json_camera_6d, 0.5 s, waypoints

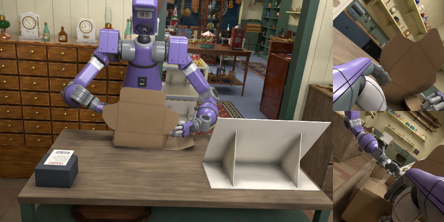R -228 70 1415, 30 90 32, 96 -28 -10, 33, tips 15 25 124, 23 73 125, 6 73 124, -10 40 63. L -2 79 1428, -100 2 -1, -2 -26 97, 68, tips 19 -7 125, 24 -89 126, 8 -90 126, -10 -41 65. Base. Camera 630, 7 -94 -33
{"right": {"position": [-0.228, 0.070, 1.415], "rotation": [-0.003, -0.339, 0.941, 0.955, -0.280, -0.097], "gripper": 0.033, "thumb": [0.015, 0.025, 0.124], "index": [0.023, 0.073, 0.125], "middle": [0.006, 0.073, 0.124], "ring": [-0.010, 0.040, 0.063]}, "left": {"position": [-0.002, 0.079, 1.428], "rotation": [-0.017, -0.966, -0.259, -0.016, -0.259, 0.966], "gripper": 0.068, "thumb": [0.019, -0.007, 0.125], "index": [0.024, -0.089, 0.126], "middle": [0.008, -0.090, 0.126], "ring": [-0.010, -0.041, 0.065]}, "base": [0.000, 0.000, 0.000]}

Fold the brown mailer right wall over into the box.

{"right": {"position": [-0.228, 0.071, 1.415], "rotation": [-0.003, -0.341, 0.940, 0.944, -0.310, -0.109], "gripper": 0.026, "thumb": [0.015, 0.029, 0.123], "index": [0.024, 0.069, 0.125], "middle": [0.006, 0.071, 0.125], "ring": [-0.010, 0.040, 0.060]}, "left": {"position": [-0.003, 0.083, 1.430], "rotation": [-0.019, -0.964, -0.266, -0.015, -0.266, 0.964], "gripper": 0.069, "thumb": [0.015, -0.005, 0.125], "index": [0.024, -0.089, 0.126], "middle": [0.006, -0.089, 0.125], "ring": [-0.010, -0.041, 0.065]}, "base": [0.000, 0.000, 0.000]}
